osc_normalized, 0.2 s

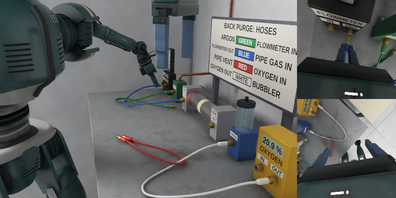R 483 -2 1201, 0 0 -100, 0 -100 0, 110. L 61 788 909, 33 27 -91, 65 -76 1, 13. Base. Camera 680 -494 1288, -44 84 -31, 89 46 0

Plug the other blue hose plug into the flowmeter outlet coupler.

[0.000, 0.000, 0.000, 0.000, 0.000, 0.000, -1.00, 0.030, 0.023, 0.000, 0.000, 0.000, 0.000, 1.00, 0.000, 0.000, 0.000]
